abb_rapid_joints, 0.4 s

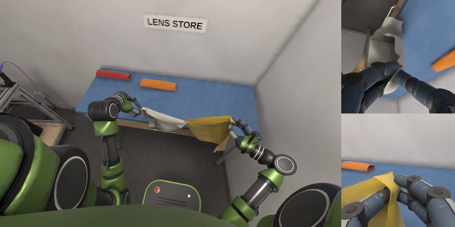R joints 38 -20 125 85 -102 20, 455 -229 1029, 92 36 -17, 37 -93 0, 0, tips 0 -6 146, 12 3 148, -12 1 146. L joints 14 -11 143 13 -78 -154, 457 224 1029, 34 -40 -85, 88 44 14, 0, tips 0 2 142, 12 -7 146, -12 -7 146. Torso joints 640. Base. Camera 98 11 1630, 51 9 -86, 17 -99 0
T_ROB_R: MoveAbsJ [38.4,-19.6,124.5,85.1,-102.1,19.9], vmax, fine, tool0;
T_ROB_R: g_MoveTo 0.0;
T_ROB_R: Set_thumb [0.0,-6.4,145.9];
T_ROB_R: Set_index [11.5,3.1,147.7];
T_ROB_R: Set_middle [-11.5,1.4,146.2];
T_ROB_L: MoveAbsJ [14.5,-10.7,143.2,13.4,-77.9,-154.5], vmax, fine, tool0;
T_ROB_L: g_MoveTo 0.0;
T_ROB_L: Set_thumb [0.0,2.5,141.8];
T_ROB_L: Set_index [11.5,-6.5,145.6];
T_ROB_L: Set_middle [-11.5,-7.3,146.2];
Set_torso [639.9];
Set_base [0.0,0.0,0.0];

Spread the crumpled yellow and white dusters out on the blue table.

T_ROB_R: MoveAbsJ [38.6,-20.6,123.0,88.0,-104.0,15.7], vmax, fine, tool0;
T_ROB_R: g_MoveTo 0.5;
T_ROB_R: Set_thumb [0.0,12.4,135.9];
T_ROB_R: Set_index [11.5,-13.7,139.1];
T_ROB_R: Set_middle [-11.5,-11.3,139.9];
T_ROB_L: MoveAbsJ [18.3,-8.8,144.2,13.9,-86.0,-155.5], vmax, fine, tool0;
T_ROB_L: Set_thumb [0.0,-7.2,136.7];
T_ROB_L: Set_index [11.5,4.6,140.1];
T_ROB_L: Set_middle [-11.5,4.9,140.4];
Set_base [-0.2,0.1,0.0];
